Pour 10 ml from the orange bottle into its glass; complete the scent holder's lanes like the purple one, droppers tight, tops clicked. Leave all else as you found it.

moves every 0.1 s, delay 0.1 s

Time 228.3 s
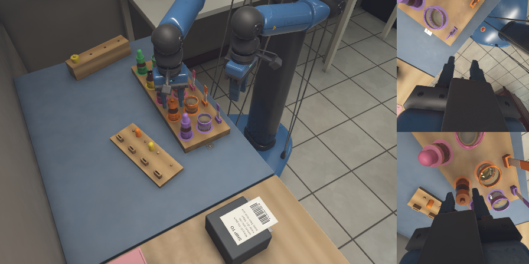C550 R480678425500600500597500523039e500615502 L528666422500600500552500585035e591619470

R500500500500448500500
R500500500500447500500
R500499500500447500500
R500499500500447500500
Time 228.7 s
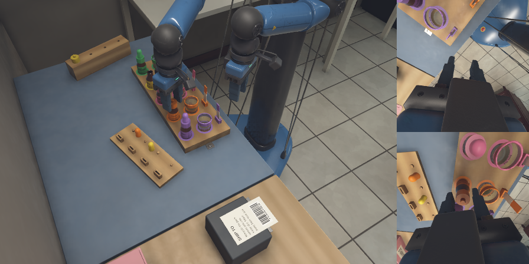C550 R480679425500600500554500584039e500615502 L528666422500600500552500585035e591619470

R500500500500447500500
R500500500500448500500
R500500500500448500500
R500500500500447500500
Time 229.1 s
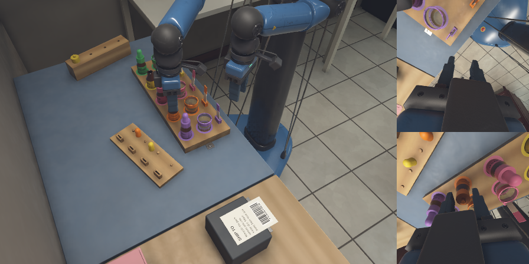C550 R480678424500600500477500597039e500615502 L528666422500600500552500585035e591619470

R500500501500447500500
R500500501500447500500
R501500500500447500500
R501500500500447500500
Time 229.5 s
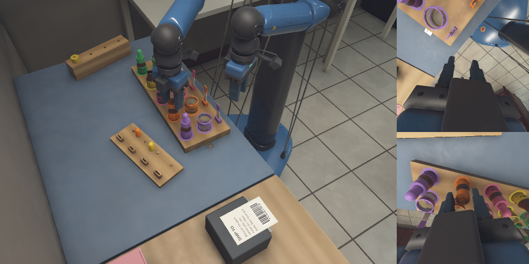C550 R480678425500600500413500550039e500615502 L528666422500600500552500585035e591619470

R500500500500448500500
R500500500500448500500
R500499500500447500500
R500499500500447500500
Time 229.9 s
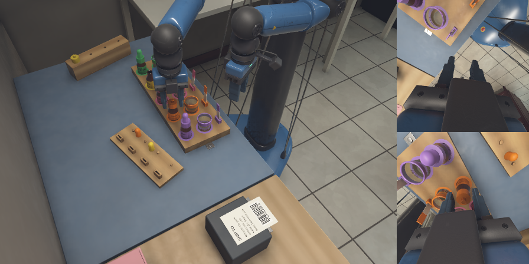C550 R480679425501600500404500473039e500615502 L528666422500600500552500585035e591619470

R500500500500447500500
R500500500500447501500
R500500500500447501500
R500500500500448500500
